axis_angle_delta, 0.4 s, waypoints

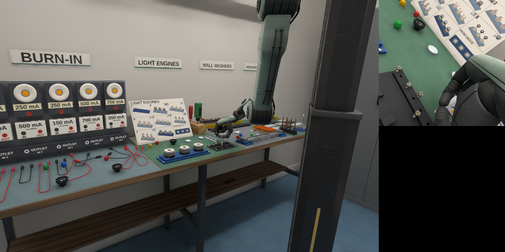R 380 -410 838, 11 0 -99, 99 1 11, 0, tips 23 45 129, 25 67 131, 8 53 78, -13 51 70. Base. Camera -24 826 1233, 44 -86 -24, -89 -46 2

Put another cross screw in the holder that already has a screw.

position: 1.9 5.8 4.7; rotation: 0.97 0.16 0.17 0.1; thumb: 0.1 0.4 -0.2; index: 0.1 -0.3 -0.2; middle: 0.0 0.0 0.0; ring: 0.0 0.0 0.0
base: 0.0 0.0 0.0
